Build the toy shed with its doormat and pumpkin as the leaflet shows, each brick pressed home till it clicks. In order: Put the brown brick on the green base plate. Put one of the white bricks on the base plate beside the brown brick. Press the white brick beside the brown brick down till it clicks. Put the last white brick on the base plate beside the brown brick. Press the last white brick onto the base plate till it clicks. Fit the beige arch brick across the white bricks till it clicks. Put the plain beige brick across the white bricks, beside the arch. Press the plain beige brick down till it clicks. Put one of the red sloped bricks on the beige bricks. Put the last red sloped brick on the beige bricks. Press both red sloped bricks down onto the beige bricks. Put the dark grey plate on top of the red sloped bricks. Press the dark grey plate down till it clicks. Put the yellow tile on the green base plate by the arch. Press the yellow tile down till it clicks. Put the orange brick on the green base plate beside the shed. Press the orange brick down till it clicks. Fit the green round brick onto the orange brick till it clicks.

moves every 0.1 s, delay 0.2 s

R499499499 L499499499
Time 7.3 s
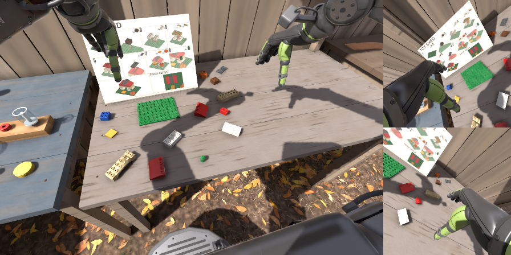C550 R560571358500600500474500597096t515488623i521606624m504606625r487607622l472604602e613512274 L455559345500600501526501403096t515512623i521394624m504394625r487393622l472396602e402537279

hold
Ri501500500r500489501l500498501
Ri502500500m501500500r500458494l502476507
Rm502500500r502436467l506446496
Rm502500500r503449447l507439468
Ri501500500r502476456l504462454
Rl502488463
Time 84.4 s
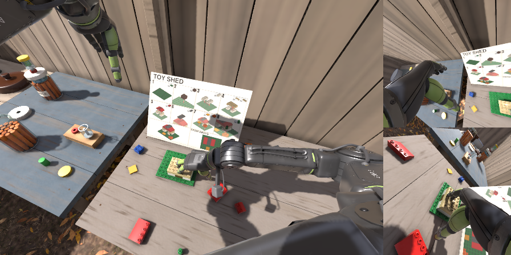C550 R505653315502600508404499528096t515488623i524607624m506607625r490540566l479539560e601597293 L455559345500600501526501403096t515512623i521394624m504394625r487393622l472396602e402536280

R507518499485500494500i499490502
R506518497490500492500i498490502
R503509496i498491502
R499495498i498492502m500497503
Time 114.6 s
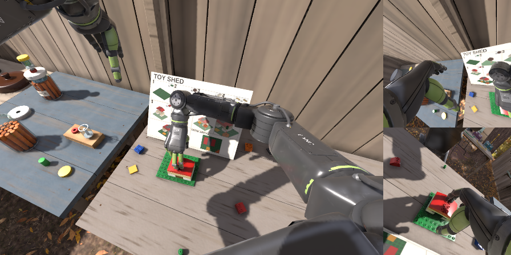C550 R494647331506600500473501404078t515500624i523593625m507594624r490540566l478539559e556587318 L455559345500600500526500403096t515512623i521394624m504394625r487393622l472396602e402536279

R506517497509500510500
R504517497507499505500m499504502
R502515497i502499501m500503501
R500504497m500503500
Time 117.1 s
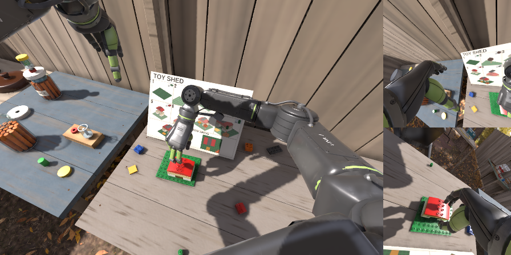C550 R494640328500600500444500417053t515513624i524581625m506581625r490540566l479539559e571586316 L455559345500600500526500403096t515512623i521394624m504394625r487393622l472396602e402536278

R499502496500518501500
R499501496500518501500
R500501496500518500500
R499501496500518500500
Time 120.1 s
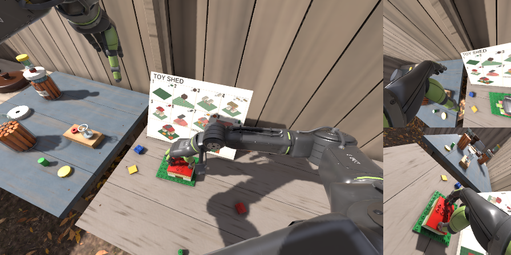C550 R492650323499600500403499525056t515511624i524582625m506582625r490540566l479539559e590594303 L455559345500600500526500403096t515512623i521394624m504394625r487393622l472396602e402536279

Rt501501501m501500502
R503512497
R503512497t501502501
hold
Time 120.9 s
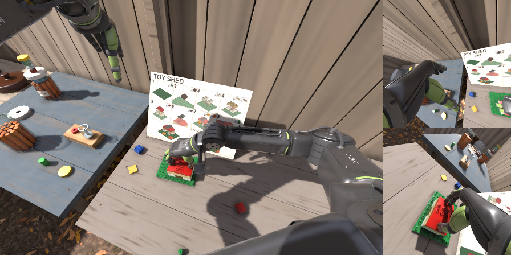C550 R491650324500600501403500525057t515509625i524582625m507581625r490540566l479539559e589595304 L455559345500600500526500403096t515512623i521394624m504394625r487393622l472396602e402536279

R507517495499500502500t500505500m500503504
R507517495500500505500t501506500m500504504
R507516496500500506500t501506500
R505517497499500504500t502508500
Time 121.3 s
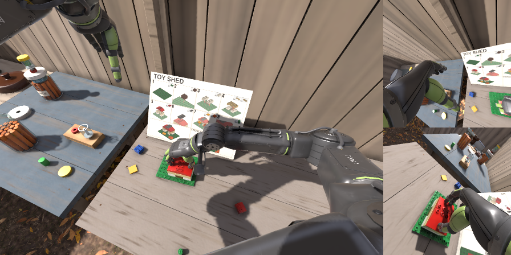C550 R491650323497600502403496525060t514508624i524582625m506584626r490540566l479539559e590595303 L455559345500600501526501403096t515512623i521394624m504394625r487393622l472396602e402536280

R503514498
R501504499t502510500m501498500
R499493500t502511500m500497499e501494503
R498490500500500501500t502510500m500495499
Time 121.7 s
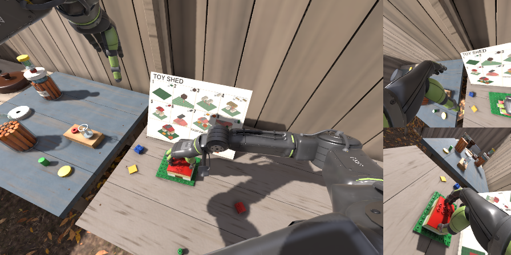C550 R492650323494600502403494525062t514508624i524582625m506587627r490540566l479539559e592595302 L455559345500600501526501403096t515512623i521394624m504394625r487393622l472396602e402536279

R498492499t501503500m500497499
R500496498t500496500m500499499
Rt499494500
hold
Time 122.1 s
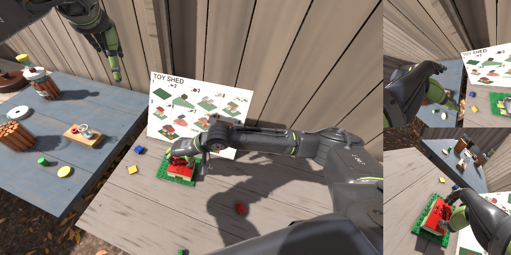C550 R492648322494600502404493525050t516517624i524582625m507582626r490540567l479539559e593593302 L455559345500600500526500403096t515512623i521394624m504394625r487393622l472396602e402536278

hold
hold
hold
R499499498
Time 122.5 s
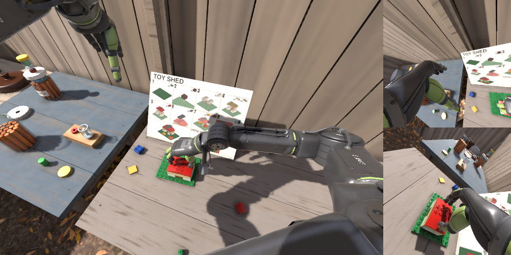C550 R492647323493600502404493525055t515512624i524582625m507582625r490540567l479539559e593593302 L455559345500600500526500403096t515512623i521394624m504394625r487393622l472396602e402536278

hold
hold
R499499499
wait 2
R500489499499500496500
R499479499498500493500
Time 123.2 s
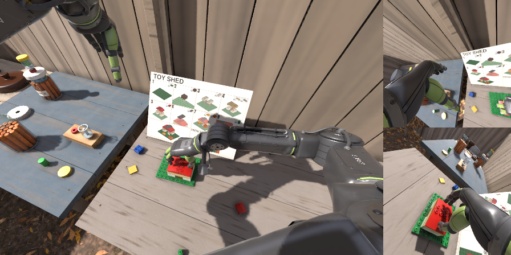C550 R492647322493600502404493525055t515512624i524582625m507582625r490540566l479539559e592593302 L455559345500600500526500403096t515512623i521394624m504394625r487393622l472396602e402536278

R498475499499500495500
R499477499
R501485499
R501494499
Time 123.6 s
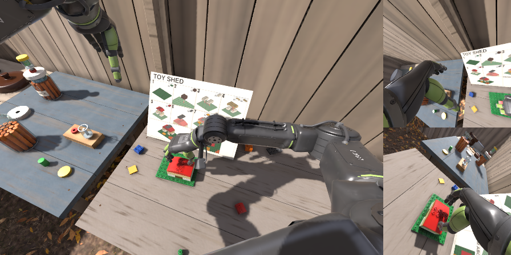C550 R491639322500600500403500526055t515512624i524582625m507582625r490540567l479539559e590589306 L455559345500600500526500403096t515512623i521394624m504394625r487393622l472396602e402536278

hold
hold
hold
Rt500497501i499503501m499495498
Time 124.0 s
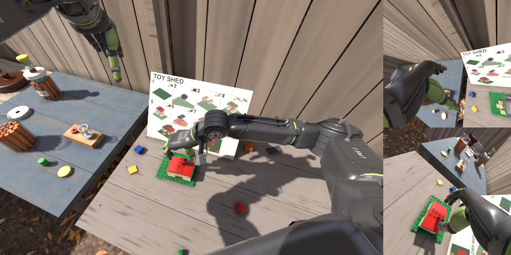C550 R492637322500600500403500526055t515512624i524582625m507582625r490540567l479539559e590589306 L455559345500600500526500403096t515512623i521394624m504394625r487393622l472396602e402536278

Rt500490501i497511501m498482489
Rt500482500i494518500m499468472
Rt500480498i494518497m500468460
Ri494512497m503481462
hold
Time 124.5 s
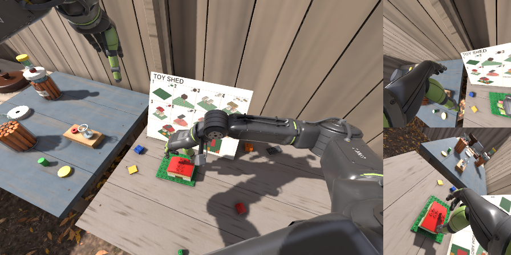C550 R492637322500600500403500526063t515498625i519598626m503556606r490540567l479539559e590589306 L455559345500600500526500403096t515512623i521394624m504394625r487393622l472396602e402536278

Rm500499491
Rt500499500m500500497
hold
R502498499t500510502i500495502
R512494497500503500500t500514501i500489502
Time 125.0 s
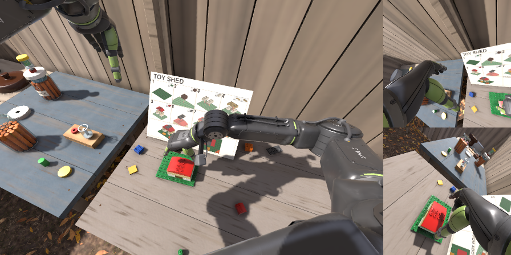C550 R492637322500600500403500526072t515488623i515606624m506544575r490540567l479539559e590589306 L455559345500600500526500403096t515512623i521394624m504394625r487393622l472396602e402536278

R525490494500507500500t500513501i500489502
R538492492500510500500t500509497i500488497
R547495491500511500500t500509492i500490493
R550498490500512500500t501512483i500489486
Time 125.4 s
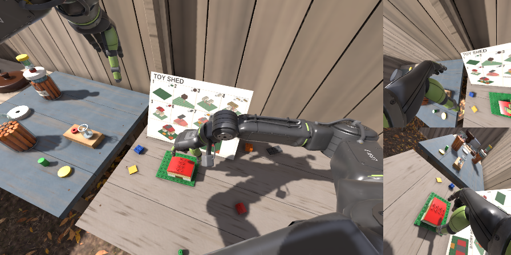C550 R499634321500600500405500532052t515502625i515594626m506544574r490540567l479539559e596587304 L455559345500600500526500403096t515512623i521394624m504394625r487393622l472396602e402536278

R550499490500512500500t501510485i501489485
R549499490500511499500t500507493i501493495r500500499
R548499491500512499500t499510498i501489498m500499498r500500498l500500498
R548501493500512499500t499501500i500499499m500499500r500500499l501500500
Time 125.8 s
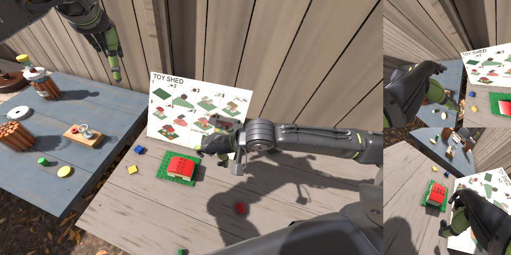C550 R521634317499600500413499549031t516515609i516578610m506544574r490540566l479539559e614579290 L455559345500600500526500403096t515512623i521394624m504394625r487393622l472396602e402536278

R549502496500512500500t500509497i501491494m500500498r500500498l500500499
R549504502499512500500t503519491i504483488m500500497r500500497l500500498
R548506508499511500500t501497498i500503498m500500501r500500501l500500501
R546509515500511499500
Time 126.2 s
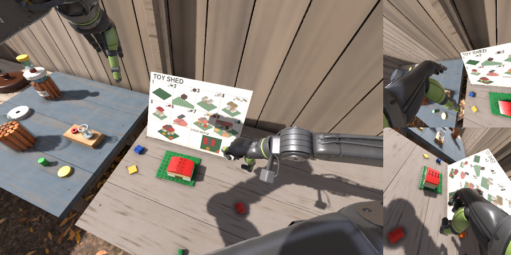C550 R543635315499600500423499564019t515523607i517570608m506544573r490540565l479539558e627562273 L455559345500600500526500403096t515512623i521394624m504394625r487393622l472396602e402536279

R543510520500512499500m500500502r500500502
R541512525500512500500m500500501r500500501
R538513528500512500500i500501501
R537514530500512500500
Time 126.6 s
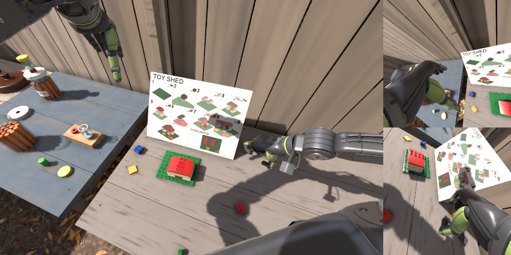C550 R563639323500600500436500576026t517519606i516575607m506543574r490540566l479539560e630551265 L455559345500600500526500403096t515512623i521394624m504394625r487393622l472396602e401536279

R537513530501512499500
R537513530501512499500
R536514530500512500500
R536517529500512500500
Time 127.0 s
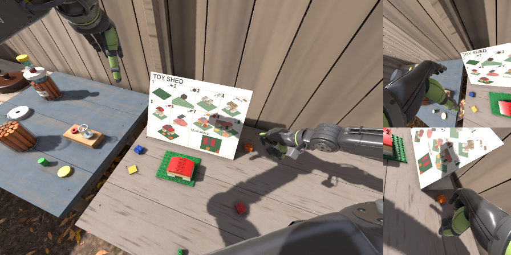C550 R580645336500600500451500587027t516518606i516576608m506543574r490540566l479539560e629552266 L455559345500600500526500403096t515512623i521394624m504394625r487393622l472396602e401536279

R533520526500511499500
R522520518501509499500
R511517509501507500500
R504510502
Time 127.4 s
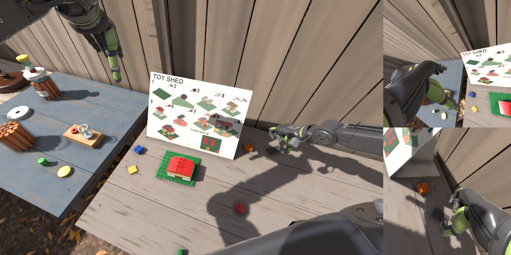C550 R595654348500600499466501594027t516518606i516576608m506543574r490540566l479539560e628559270 L455559345500600500526500403096t515512623i521394624m504394625r487393622l472396602e401536278

hold
hold
hold
R499499499
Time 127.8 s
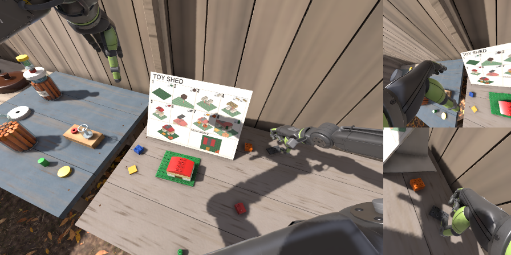C550 R597658350499600500470500595027t516518606i516576608m506543574r490540566l479539560e627562272 L455559345500600500526500403096t515512623i521394624m504394625r487393622l472396602e401536278

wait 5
R498498498
hold
hold
hold
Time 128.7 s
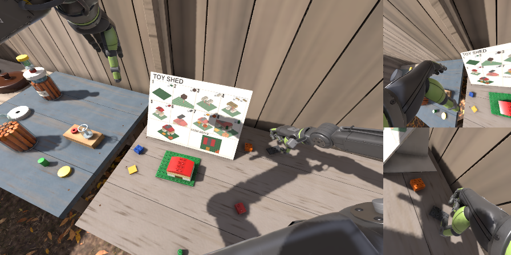C550 R596658349499600500470500595027t516518606i516576608m506543574r490540566l479539560e627562272 L455559345500600500526500403096t515512623i521394624m504394625r487393622l472396602e401536278

R500508497
R500517496
R499520496
R500516498
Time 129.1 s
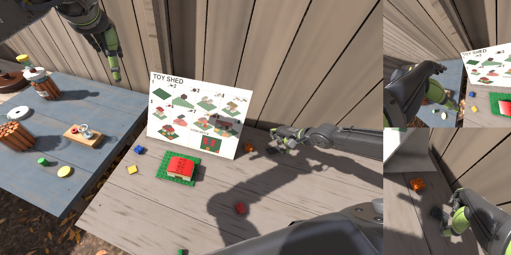C550 R597661349500600500470500595027t516518606i516576608m506543574r490540566l479539560e627565272 L455559345500600500526500403096t515512623i521394624m504394625r487393622l472396602e401536279

R499512499
R499507499
R499503499
hold
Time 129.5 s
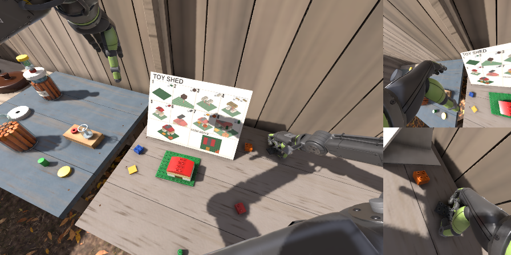C550 R596668348499600500470500595027t516518606i516576608m506543574r490540566l479539560e625569274 L455559345500600500526500403096t515512623i521394624m504394625r487393622l472396602e401536278

hold
Ri499501500
Rt500505500i500495500
hold
hold
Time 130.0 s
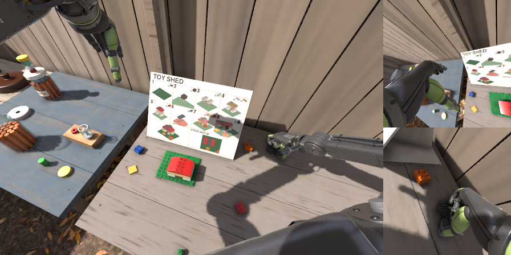C550 R597668349499600500470500595026t516518606i517575607m506543574r490540566l479539560e625569274 L455559345500600500526500403096t515512623i521394624m504394625r487393622l472396602e401536279

R499499498i500496501
Ri500496501
Rt501501500i501495500
Rt501503500i501495500
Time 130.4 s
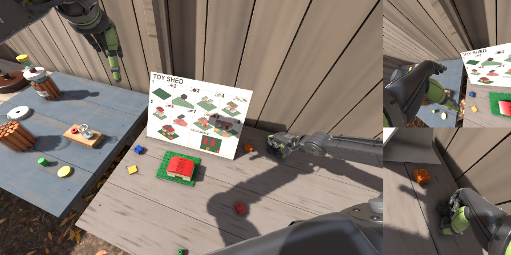C550 R597668349500600500470500595019t516522606i517570607m506543574r490540566l479539560e625569274 L455559345500600500526500403096t515512623i521394624m504394625r487393622l472396602e401536279

Rt500501500i500499500
Rt500504499i500497499m500500499r500500499l500500499
Rt500508497i501493496m500500497r500500497l500500497
Rt501511496i502489495l501500497
R499495499m500500497r500500497
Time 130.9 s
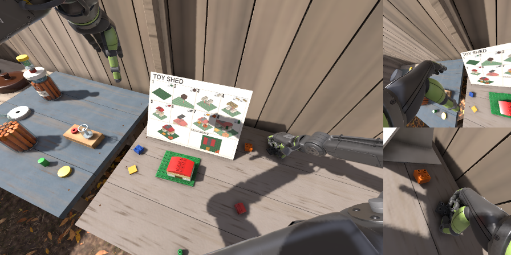C550 R597668349500600500470500595016t517524606i517567607m506543573r490540565l478539559e625569274 L455559345500600500526500403096t515512623i521394624m504394625r487393622l472396602e401536279

R499491499t501512496i502487495m500500497r500500497l501501497
R499488500m500500497
R499487499m500500497r500500497
R499484498m500500497r500500497l500500498
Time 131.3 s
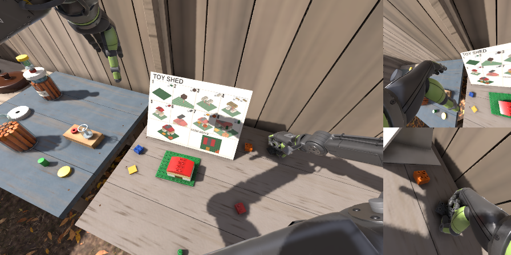C550 R597666349500600500470500595015t517525607i517567608m506543569r490540561l479540555e626567273 L455559345500600500526500403096t515512623i521394624m504394625r487393622l472396602e401536278

R499480498
R498472499500497500500t500512495m500500497r500501497l500500498
R498464499500493500500
R494456497500490500500
